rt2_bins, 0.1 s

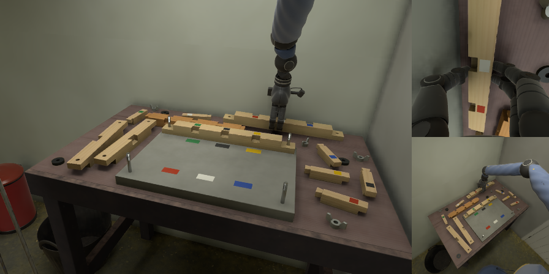R 973 -576 40, 22 0 -97, -97 1 -22, 41, tips 0 -30 176, 15 33 178, -15 33 178. Base. Camera -142 -558 499, 87 22 -45, 26 -97 3

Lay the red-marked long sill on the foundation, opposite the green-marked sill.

0 123 130 144 128 128 128 212 128 128 128 128 128 128 128 128 128 128 128 128
